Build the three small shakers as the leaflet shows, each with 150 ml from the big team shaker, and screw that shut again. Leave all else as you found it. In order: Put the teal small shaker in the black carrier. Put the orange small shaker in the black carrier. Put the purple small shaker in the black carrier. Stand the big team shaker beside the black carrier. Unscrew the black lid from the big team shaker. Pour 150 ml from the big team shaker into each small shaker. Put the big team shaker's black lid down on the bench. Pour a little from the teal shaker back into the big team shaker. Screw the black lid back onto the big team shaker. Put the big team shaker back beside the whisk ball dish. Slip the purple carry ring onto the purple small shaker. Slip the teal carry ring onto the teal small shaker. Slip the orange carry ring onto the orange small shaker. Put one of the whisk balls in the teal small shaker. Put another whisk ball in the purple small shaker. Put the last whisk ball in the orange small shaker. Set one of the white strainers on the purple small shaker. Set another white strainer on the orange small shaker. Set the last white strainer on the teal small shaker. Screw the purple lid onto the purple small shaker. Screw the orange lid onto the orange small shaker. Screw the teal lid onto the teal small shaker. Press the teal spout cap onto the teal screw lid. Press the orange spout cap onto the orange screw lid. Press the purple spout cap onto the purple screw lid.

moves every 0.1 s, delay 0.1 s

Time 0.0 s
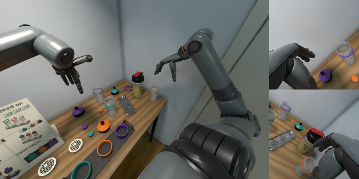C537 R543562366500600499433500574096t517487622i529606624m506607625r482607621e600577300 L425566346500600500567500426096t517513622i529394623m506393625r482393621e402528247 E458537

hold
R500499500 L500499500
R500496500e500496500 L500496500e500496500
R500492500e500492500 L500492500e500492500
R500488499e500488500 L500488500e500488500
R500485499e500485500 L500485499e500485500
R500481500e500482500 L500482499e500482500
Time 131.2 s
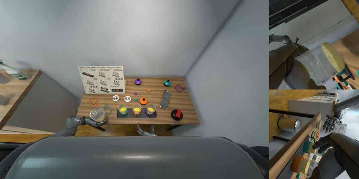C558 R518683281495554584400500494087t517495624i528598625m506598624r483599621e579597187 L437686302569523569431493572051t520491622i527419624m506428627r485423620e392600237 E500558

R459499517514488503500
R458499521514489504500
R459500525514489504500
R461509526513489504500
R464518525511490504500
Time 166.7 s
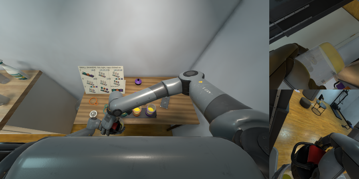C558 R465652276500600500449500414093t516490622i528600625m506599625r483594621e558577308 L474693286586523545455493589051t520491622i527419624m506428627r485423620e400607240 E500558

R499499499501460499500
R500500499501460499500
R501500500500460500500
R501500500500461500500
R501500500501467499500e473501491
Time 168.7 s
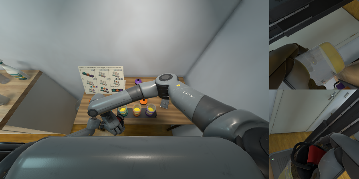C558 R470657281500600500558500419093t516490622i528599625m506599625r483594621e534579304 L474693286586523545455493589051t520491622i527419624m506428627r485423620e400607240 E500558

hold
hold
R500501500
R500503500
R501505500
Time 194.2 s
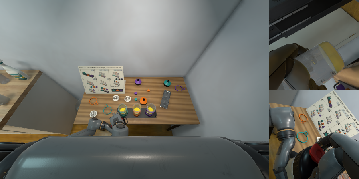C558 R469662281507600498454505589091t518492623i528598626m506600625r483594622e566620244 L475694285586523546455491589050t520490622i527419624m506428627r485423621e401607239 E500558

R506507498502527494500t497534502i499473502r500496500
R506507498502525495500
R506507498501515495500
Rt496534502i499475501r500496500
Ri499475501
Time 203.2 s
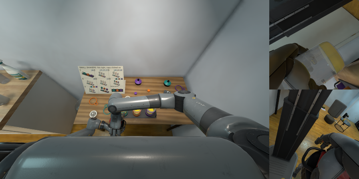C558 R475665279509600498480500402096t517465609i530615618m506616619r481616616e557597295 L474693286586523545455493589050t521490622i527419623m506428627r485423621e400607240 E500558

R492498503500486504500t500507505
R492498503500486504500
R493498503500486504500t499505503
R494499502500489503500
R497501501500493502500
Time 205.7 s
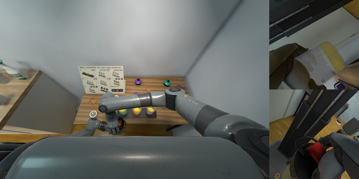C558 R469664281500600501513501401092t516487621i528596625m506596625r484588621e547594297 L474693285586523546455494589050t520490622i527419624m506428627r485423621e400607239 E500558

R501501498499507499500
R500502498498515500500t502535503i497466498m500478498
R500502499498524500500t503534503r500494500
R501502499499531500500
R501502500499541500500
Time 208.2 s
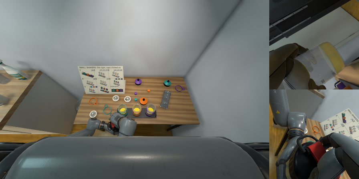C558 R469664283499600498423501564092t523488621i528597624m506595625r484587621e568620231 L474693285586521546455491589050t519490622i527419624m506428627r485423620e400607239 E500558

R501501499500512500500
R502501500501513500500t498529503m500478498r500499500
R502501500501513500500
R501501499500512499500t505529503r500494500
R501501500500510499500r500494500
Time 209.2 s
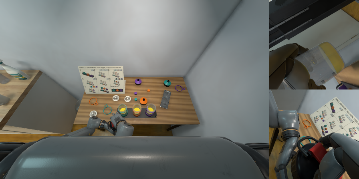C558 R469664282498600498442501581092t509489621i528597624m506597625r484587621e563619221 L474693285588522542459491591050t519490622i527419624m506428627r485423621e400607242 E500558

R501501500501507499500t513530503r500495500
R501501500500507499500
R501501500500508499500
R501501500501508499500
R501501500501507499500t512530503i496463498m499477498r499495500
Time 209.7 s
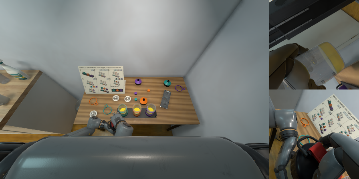C558 R469664283499600498446501584091t513489621i528597624m506597625r484587621e561619220 L474693285588522541459491591050t519490622i527419624m506428627r485423620e400607242 E500558

R501501500500508499500
R500500500500500500500 L500499500500500500500
Rt513530503m499477498r499495500
Rt510530503m499478498r499495500
Ri496462498m499478498r499499500
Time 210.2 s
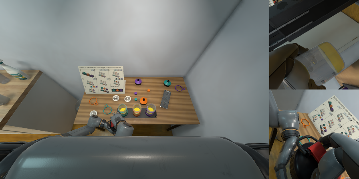C558 R469664283498600498444501583092t518488621i528597624m506596625r484585621e562619220 L474693285590521538463490592050t519491622i527419624m506428627r485423620e401607243 E500558

hold
L500500500t502470495i499513499m500517495r500503500
Rt507530503m499478498r499497500 Lt500493500i500503500m500505499r500501500
Lt500501500i500499500m500499500r500499500
Lt500502500r500499500
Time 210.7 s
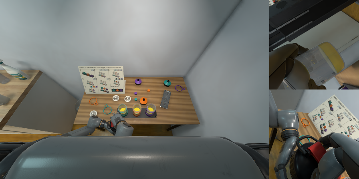C558 R469664283499600498445501583092t518488621i528597624m506596625r484586621e562619220 L474693285590521539463491592052t520491622i527418624m506426628r485422620e401607243 E500558

Rt505530503m499478498r499499500 Lt500501500i500500501m500500499r500499500
Rm499479498r499502500 Lt500501500i500499501m500500499r500498500
Lt499505500i500495500m500495498r499494500
Rt500530503r499500500 Lt498511500i501489500m500486497r499488500
Rt499529503m499480498r500494499 Lt497516500i501486500m500476496r498483500
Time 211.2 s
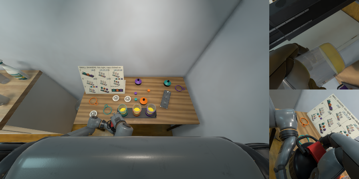C558 R469664283499600498446501584092t522488621i528597624m506596625r484586621e561619220 L474693285589521540461491591061t519495623i527413624m506423627r484418620e401607242 E500558

R500499500 Lt498516498i501487500m500476498r498476499
Rt498530503i496462497m499479498r500501500 Lt499514495i502485496m500481499r498475496
Rr500504500 Lt500515492i502483492m500485497r498483495
Lt500514492i502484491r499494497
Rt498530503r501497500 Lt500510495i500499499m500500501r500502500
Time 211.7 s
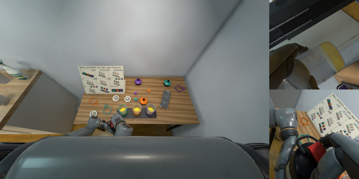C558 R469665282499600498447501585092t520488621i528597624m506596625r484586621e561619219 L474693286589521541460491591096t516521618i530390621m506391623r481385617e400607242 E500558

Ri497463498r500494500 Lt500495503i499511506m500507503r501509505
Lt500479510i499518508m500507501r500501500
Rt499530503i497462498r500501500 Lt500464512i499522506m500509500
Lt500507496i501493496m500492496
Lt500504499i501492499m500496501r500505503
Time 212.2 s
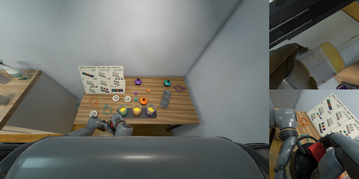C558 R469665282499600498447501585092t518488621i528596624m506596625r484585621e561619219 L474693285589522541460491591096t517510623i528401624m506396623r481387618e400607242 E500558

Rt499530503r500496500 Lt500513494i502485495m500491498r500500501
Lt501506495i501494497m500496498r500499499
Lt500505496i500496497
Rr500499500 Lt500501499i501495497m500498499
hold
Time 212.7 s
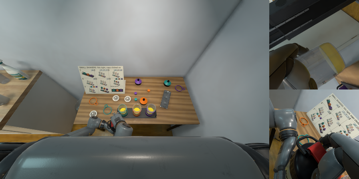C558 R469664283499600498447501585092t517488621i528597624m506596625r484585621e561619219 L474693285589521541460491591096t517520617i530389621m506386620r481387617e401607242 E500558

Lt500499501
hold
hold
hold
L493500497498497500500
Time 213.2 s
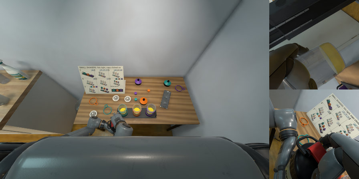C558 R469664282499600498447501585092t517488621i528597624m506596625r484586621e561619219 L474693285589521541460491591096t517520618i530388621m506385620r481386617e401607242 E500558

L485498493497494500500
L475493488
L466488483
L462481480500500500500
L462476480
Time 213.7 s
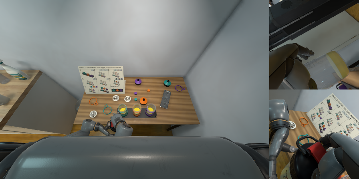C558 R469664282499600498447501585092t517488621i528597624m506596625r484586621e561619219 L463690281586523545455494589096t517520618i530388621m506385620r481386617e394602236 E500558

L468477483
R502499500500499500500 L476482487
R508497499500493500500 L487490492
R515494499500487501500
R522494499500484500500
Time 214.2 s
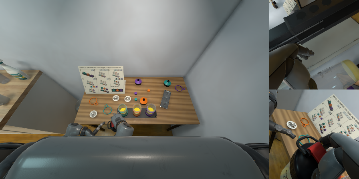C558 R470664282499600498443501582092t517488621i528597624m506596625r484586621e563619220 L448680273586523545455494589096t517520618i530388621m506385620r481386617e385590229 E500558

R526496499500482500500
R526496499499482500500
R525496498499482500500
R525496499500482500500
R525496500500482500500
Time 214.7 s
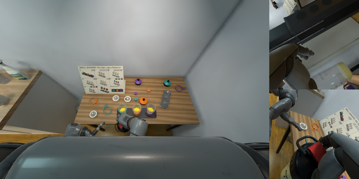C558 R483662281499600498419501559092t517488621i528597624m506596625r484586621e583615228 L448680272586523545455494589096t517520618i530388621m506385620r481386617e385590229 E500558

R525496500500482500500
R525497500500482500500
R525497501500482500500
R525497501499482500500
R524497501499482500500
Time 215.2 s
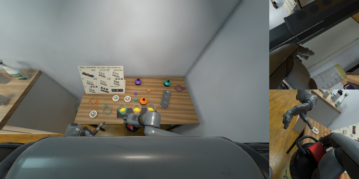C558 R497660281500600499404500528092t517488621i528597624m506596625r484586621e602604241 L448680272586523545455494589096t517520618i530388621m506385620r481386617e385591229 E500558

R524496502500482499500
R525496502500482499500
R527497503499483500500 L500500500
R534496505499484500500
R542495507500486500500
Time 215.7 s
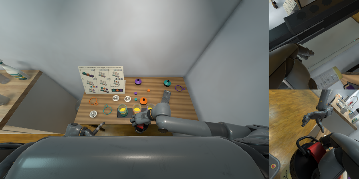C558 R511658282500600499400500494092t517488621i528597624m506596625r484586621e615587255 L448680272586523545455494589096t517520618i530388621m506385620r481386617e385591229 E500558

R546494508500492500500
R547494510499497499500t501530503i497463498
R547494512
R543494513500501499500
R527496508
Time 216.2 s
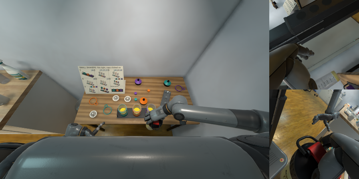C558 R535655287500600499402500481092t517488621i528597624m506596625r484586621e624563257 L448680273586523545455494589096t517520618i530388621m506385620r481386617e385591229 E500558

R509498503
hold
hold
hold
R520497507
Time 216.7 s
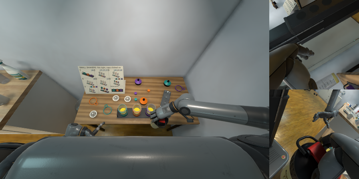C558 R542654289501600499402500482092t517488621i528597624m506596625r484586621e626557255 L448680273586523545455494589096t517520618i530388621m506385620r481386617e385591229 E500558

R539495515
R546495519500501500500
R545498520
R543500523500501500500
R541501524500502500500
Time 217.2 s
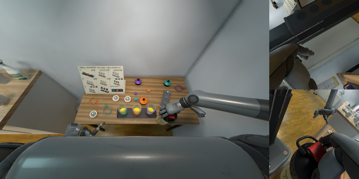C558 R560653296500600499402500483092t517488621i528597624m506596625r484586621e626548253 L448680272586523545455494589096t517520618i530388621m506385620r481386617e385591229 E500558

R541502525
R540503526500501499500
R538503529500502499500
R538502530500503499500e498508510
R535502530500508500500
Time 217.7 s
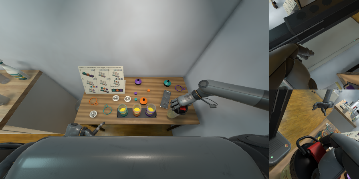C558 R582654311500600499401500486092t517488621i528597624m506596625r484586621e626550255 L448680273586523545455494589096t517520618i530388621m506385620r481386617e385591229 E500558

R532502529500513500500
R526502525500516499500
R520501520500517499500
R517501517501518499500
R515501516501518500500
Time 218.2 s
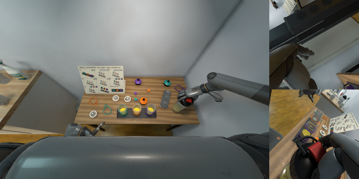C558 R598656326500600499400500509092t517488621i528597624m506596625r484586621e625554258 L448680272586523545455494589096t517520618i530388621m506385620r481386617e385590229 E500558

R515500517500518500500
R515500517500518500500
R514500518501518500500
R514501518501518499500
R514500518500518499500e499500504
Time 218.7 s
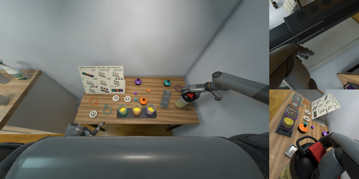C558 R606657335499600499410500543092t517488621i528597624m506596625r484586621e625555258 L448680272586523545455494589096t517520618i530388621m506385620r481386617e385590229 E500558

R514500518500518500500e499500505
R514500519501518500500e499501505
R513501520501518500500t500531503i497464498e498501506
R513500520501518499500
R513501520501518499500
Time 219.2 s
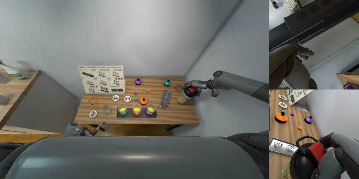C558 R615657347499600500432500574092t517488621i528597624m506596625r484586621e624556262 L448680272586523545455494589096t517520618i530388621m506385620r481386617e385590229 E500558

R513503520500518500500
R512506519500517500500
R508513514501512499500
R504518507501506499500
R502512502
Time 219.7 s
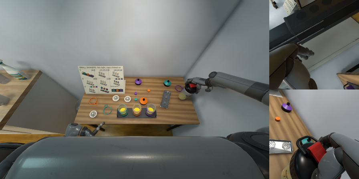C558 R620661356500600500455500589092t517488621i528597624m506596625r484586621e622559266 L448680272586523545455494589096t517520618i530388621m506385620r481386617e385591229 E500558

hold
R500499499500500500500
hold
hold
hold
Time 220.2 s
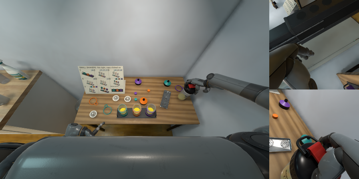C558 R621664357500600500457500590092t517488621i528597624m506596625r484586621e621562268 L448680273586523545455494589096t517520618i530388621m506385620r481386617e385590229 E500558

R499500500499500500500
R499502500496500499500
R500503501494500498500
R500503501496500499500
R500502501
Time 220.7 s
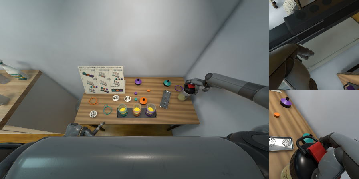C558 R621666357501600495457505590092t517488621i528597624m506596625r484586621e620562270 L448680273586523545455494589096t517520618i530388621m506385620r481386617e385591229 E500558

R500503499
R500502499
R500502499
R500502500
R499503500
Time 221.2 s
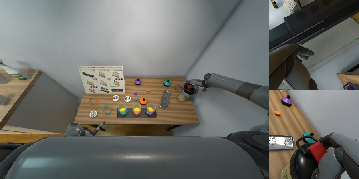C558 R621667357501600494456506590092t517488621i528597624m506596625r484586621e619563271 L448680273586523545455494589096t517520618i530388621m506385620r481386617e385591229 E500558

R499503500
R500499500
hold
hold
hold
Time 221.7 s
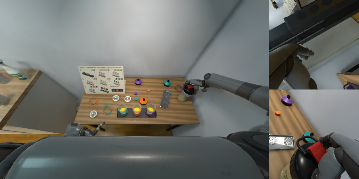C558 R621668357502600494456506590092t517488621i528597624m506596625r484586621e619564271 L448680273586523545455494589096t517520618i530388621m506385620r481386617e385591229 E500558

hold
hold
R499500500t500519503i498479501m500487500r500499500
Rt500503501i500496501m500498500r500499500
Rt500499500i500501500m500501500r500501500
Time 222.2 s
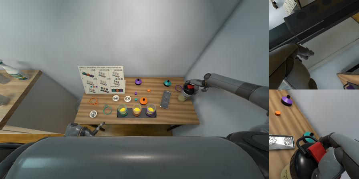C558 R621668357501600494457506590092t517488621i528597624m506596625r484586621e619564271 L448680273586523545455494589096t517520618i530388621m506385620r481386617e385591229 E500558

Rt500498499i500501500m500501500r500502500
Rt500498498m500501500r500502500
Rt500498498i500501500m500501500r500503500
Rt500492497i500505500m500510499r499510500
Rt500487495i502516494m500516495r499515500
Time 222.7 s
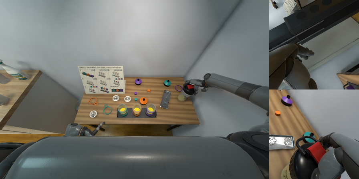C558 R621668357501600494456506590096t517484619i528600624m506599625r484588621e619564271 L448680272586523545455494589096t517520618i530388621m506385620r481386617e385591229 E500558

Ri501513495m500514495r498518497
Rt500496498i501508496r498518495
Rt500502501
Rt500503501
Rt500504501
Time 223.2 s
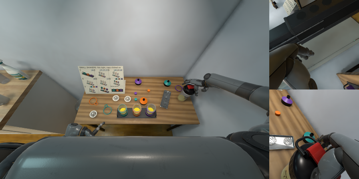C558 R621668357501600494456506590096t517473615i530615619m506615620r481613617e619564271 L448680273586523545455494589096t517520618i530388621m506385620r481386617e385591229 E500558

Rt500505501
Rt500503501
R500499500
R500497500
R500491500
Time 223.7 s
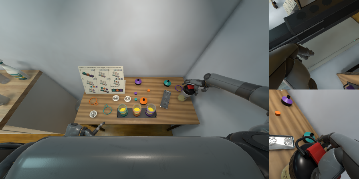C558 R621667357501600494456506590096t517478617i530615619m506615620r481615616e619564271 L448680273586523545455494589096t517520618i530388621m506385620r481386617e385591229 E500558

R500483500
R501474500
R500469500
R500467500
R500472500
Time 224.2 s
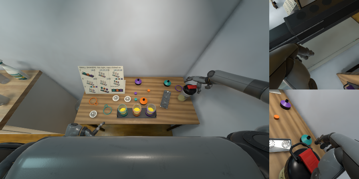C558 R621657357502600494457506590096t517478617i530615619m506615620r481615616e622556268 L448680272586523545455494589096t517520618i530388621m506385620r481386617e385591229 E500558

R500486500
hold
R500500501
hold
Ri500499500
